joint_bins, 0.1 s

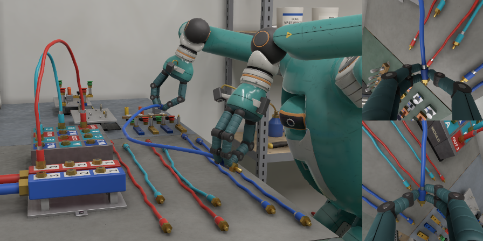R joints 111 67 -65 126 79 -97 111, 488 -155 144, 43 -10 -90, 79 -45 42, 8, tips 0 -14 144, 12 11 146, -12 11 146. L joints 72 114 -40 135 85 -75 90, 429 385 128, 39 19 -90, -70 -57 -42, 9, tips 0 18 143, 12 -10 145, -12 -7 145. Torso joints 404. Base. Camera 661 1282 395, -15 -97 -20, -99 16 0

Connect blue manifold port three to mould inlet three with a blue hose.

130 123 129 124 121 129 138 0 128 128 128 128 128 128 128 128 128 129 122 130 124 123 128 139 0 128 128 128 128 128 128 128 128 128 128 128 128 128
